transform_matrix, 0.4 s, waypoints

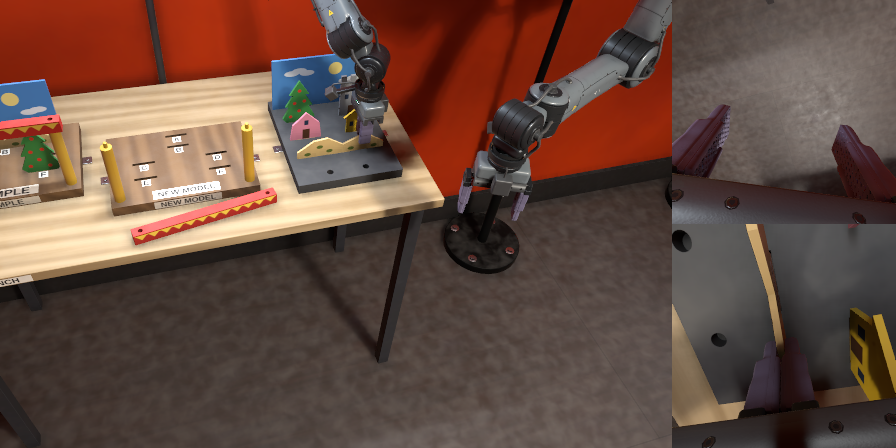R 92 -323 883, 0 0 -100, -90 -43 0, 5. L 388 -53 990, 0 0 -100, 0 100 0, 94. Base. Camera 1276 -285 1847, -67 -5 -74, -14 99 6
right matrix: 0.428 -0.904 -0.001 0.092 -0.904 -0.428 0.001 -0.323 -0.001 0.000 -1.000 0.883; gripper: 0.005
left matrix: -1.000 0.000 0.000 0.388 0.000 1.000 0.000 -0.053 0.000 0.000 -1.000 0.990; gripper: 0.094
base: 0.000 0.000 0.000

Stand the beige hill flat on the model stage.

right matrix: 0.428 -0.904 -0.001 0.092 -0.904 -0.428 0.000 -0.324 -0.001 0.000 -1.000 0.898; gripper: 0.000
